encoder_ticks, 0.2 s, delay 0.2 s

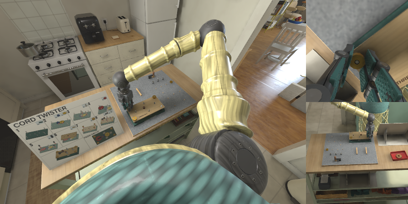R joints 110 49 57 125 -89 -68 132, 592 -186 990, 0 0 -100, -87 -49 0, 23. Torso joints 749. Base. Head -36 50. Camera 112 -46 1594, 52 -38 -76, -59 -81 0
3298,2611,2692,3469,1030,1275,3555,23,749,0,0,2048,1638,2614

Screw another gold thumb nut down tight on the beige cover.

3298,2609,2692,3468,1031,1275,3755,36,749,0,0,2048,1638,2613
